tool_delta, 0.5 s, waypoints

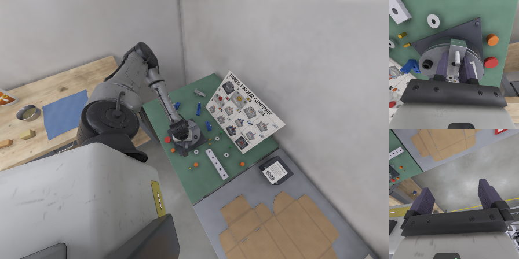R 289 221 -389, 0 100 0, 34 0 -94, 94. L -54 724 248, 10 99 -1, -99 10 0, 26. Base. Head 70 66. Camera 819, 0 91 41, 100 0 0

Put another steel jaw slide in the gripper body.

R500500500 L500499507489500500486 B500500500
